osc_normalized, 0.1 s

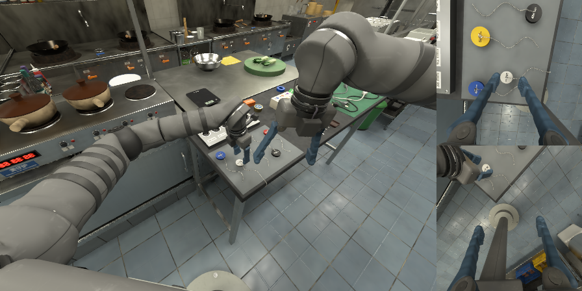R 400 -115 273, 0 0 -100, 12 -99 0, 124. L 572 -17 67, 15 -18 -97, -75 -66 0, 45. Camera 100 12 605, 69 11 -72, 15 -99 0

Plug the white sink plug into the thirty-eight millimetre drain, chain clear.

[0.000, 0.000, 0.000, 0.000, 0.000, 0.000, -1.00, 0.003, 0.000, 0.001, 0.000, 0.000, 0.000, 0.27]
